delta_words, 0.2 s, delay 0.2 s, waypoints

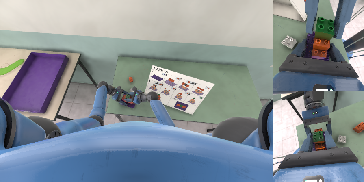R -67 793 308, -75 61 24, 31 0 95, 42. L -78 857 312, 76 60 -25, -31 0 -95, 76. Base. Camera 891, 0 91 41, 100 0 0

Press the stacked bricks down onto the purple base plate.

R right 4 down 41 tipaway 0 L left 3 down 11 away 1 tipaway 0 B500500500
